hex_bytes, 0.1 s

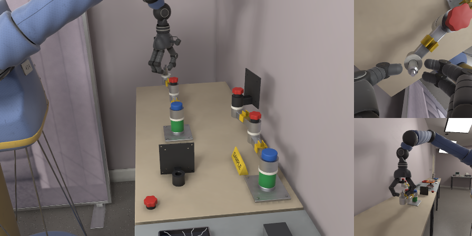R -70 539 1590, 1 100 -1, -58 -1 -81, 42, tips 0 -33 159, 15 32 160, -15 31 160. Base. Camera 712, -1 44 90, 100 3 0

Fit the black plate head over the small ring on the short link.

84E854730800800800B348007DD7FF80081E80180082F80E800800800
